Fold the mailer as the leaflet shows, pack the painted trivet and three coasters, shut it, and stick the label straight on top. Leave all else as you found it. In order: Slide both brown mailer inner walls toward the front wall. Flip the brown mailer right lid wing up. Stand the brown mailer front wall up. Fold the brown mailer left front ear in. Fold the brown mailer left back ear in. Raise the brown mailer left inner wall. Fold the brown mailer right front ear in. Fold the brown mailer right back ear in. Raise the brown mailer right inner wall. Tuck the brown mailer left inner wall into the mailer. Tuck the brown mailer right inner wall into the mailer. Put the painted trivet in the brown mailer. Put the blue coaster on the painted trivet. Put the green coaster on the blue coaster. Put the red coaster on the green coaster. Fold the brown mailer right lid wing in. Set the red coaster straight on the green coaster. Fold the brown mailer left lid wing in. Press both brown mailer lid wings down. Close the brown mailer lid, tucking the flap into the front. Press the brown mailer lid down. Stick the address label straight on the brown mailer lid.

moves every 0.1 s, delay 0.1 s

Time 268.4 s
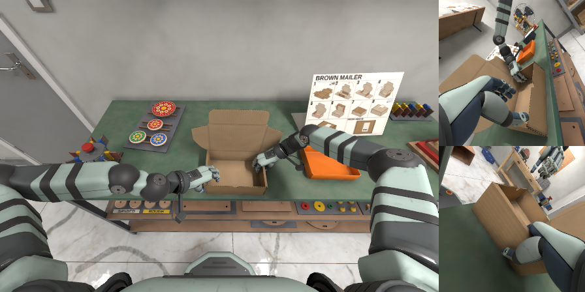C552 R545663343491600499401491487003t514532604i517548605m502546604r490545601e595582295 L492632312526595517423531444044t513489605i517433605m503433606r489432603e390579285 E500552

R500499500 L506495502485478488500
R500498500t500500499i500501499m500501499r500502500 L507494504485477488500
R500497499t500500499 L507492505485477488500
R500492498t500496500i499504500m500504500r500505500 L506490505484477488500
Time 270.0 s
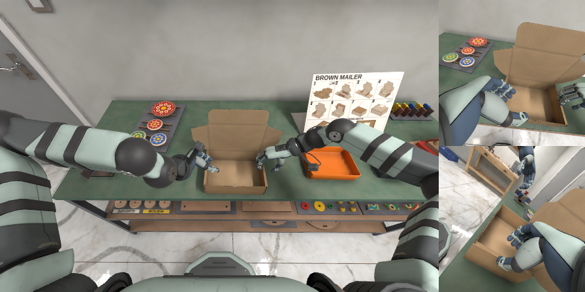C552 R544640331479596482405485527035t513515604i518564605m503563605r490563602e611576279 L493613320578562509542460418044t513489605i517433605m503433606r489432603e407554296 E500552

R492492476485525506500 L482486501484477487500
R490491478485525506500 L481487499484477488500
R489490479485524506500 L481489496484478488500
R488488480485524506500 L484492495487482490500
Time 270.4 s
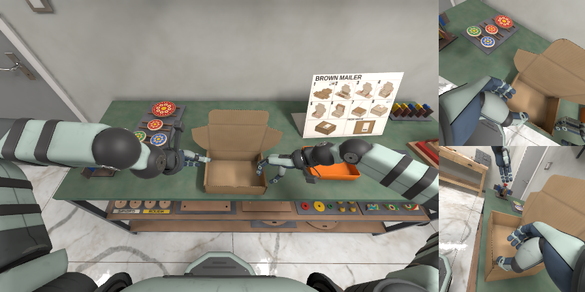C552 R540637321463588472423487562035t513515604i518564605m503563605r489563602e619579267 L486607322583551524555435447044t513489605i517433605m503433606r489432603e402550290 E500552

R487487482485525506500 L491496496493490495500
R487487484485525506500
R487486486485525506500
R486485488484525506500 L500500500
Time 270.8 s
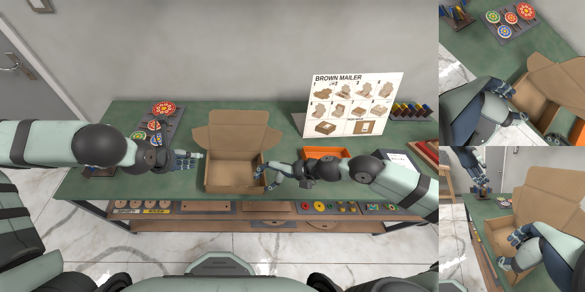C552 R534631314444578471451498587035t513515604i518564605m503563605r489563602e622579258 L482605321583547532556425466044t513489605i517433605m503433606r489432603e399549287 E500552

R486484490485525506500
R486484496485524506500
R487484506485524506500
R488484514485525506500
